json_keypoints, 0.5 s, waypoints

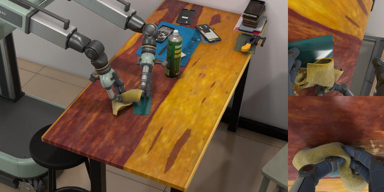R 693 -138 27, 38 10 -92, -18 98 3, 0, tips 0 7 140, 12 20 146, -12 21 146. L 778 -81 73, 25 -73 -63, 20 -60 78, 126, tips 0 75 145, 12 -73 147, -12 -72 147. Camera 1396 -1474 1254, -32 71 -62, 90 43 3
{"right": {"points": [647.9, -149.3, 137.4, 695.2, -147.6, 26.7, 691.6, -127.9, 27.3], "thumb": [0.0, 7.1, 140.5], "index": [11.5, 19.5, 145.7], "middle": [-11.5, 21.4, 145.6]}, "left": {"points": [747.9, 7.0, 148.3, 792.7, -124.8, 129.3, 763.2, -37.6, 15.9], "thumb": [0.0, 75.1, 145.5], "index": [11.5, -72.8, 146.8], "middle": [-11.5, -72.4, 147.2]}}

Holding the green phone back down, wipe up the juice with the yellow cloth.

{"right": {"points": [643.4, -179.3, 185.1, 690.4, -178.2, 74.2, 686.8, -158.5, 74.7], "thumb": [0.0, 22.3, 129.3], "index": [11.5, 1.1, 138.1], "middle": [-11.5, 4.2, 139.1]}, "left": {"points": [746.7, 7.4, 141.1, 792.6, -124.2, 123.6, 762.4, -38.5, 9.2], "index": [11.5, -81.8, 143.8], "middle": [-11.5, -82.4, 143.2]}}
